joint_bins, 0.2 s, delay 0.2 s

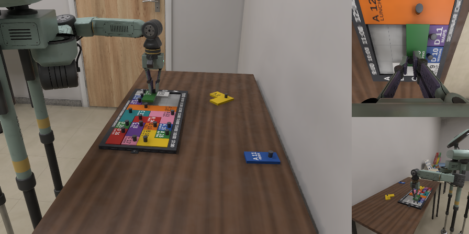R joints -100 101 83 122 77 90 81, 545 243 62, 0 0 -100, -97 25 0, 12. Torso joints 548. Base. Camera 452 -954 517, 14 89 -44, 99 -15 1

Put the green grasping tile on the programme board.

128 126 131 129 131 126 128 0 128 128 128 128
